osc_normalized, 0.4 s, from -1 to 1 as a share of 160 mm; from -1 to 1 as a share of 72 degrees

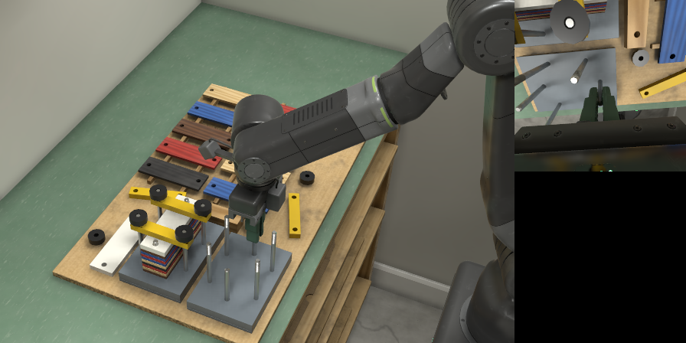R 494 98 89, 0 0 -100, 1 -100 0, 7. Base. Camera 153 911 1008, 29 -69 -66, -91 -41 3

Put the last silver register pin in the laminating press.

[0.002, -0.002, -0.006, 0.000, 0.000, 0.000, 0.57, 0.000, 0.000, 0.000]
